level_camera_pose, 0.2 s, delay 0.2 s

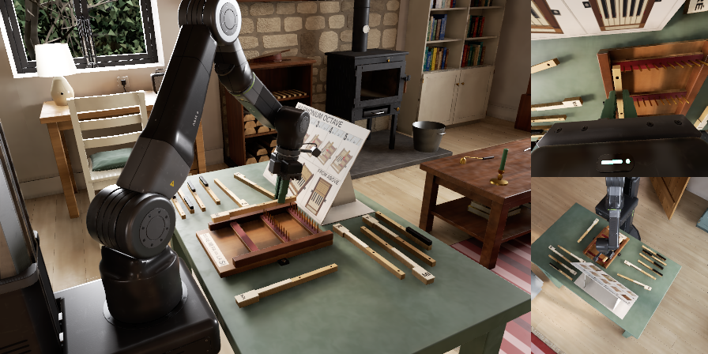R 27 504 1034, -18 98 -9, 42 0 -91, 11. Base. Camera 581, -1 39 92, 100 3 0
R507626508482598491542500409011 B500500500

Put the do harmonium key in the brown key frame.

R507630508482598491542500409000
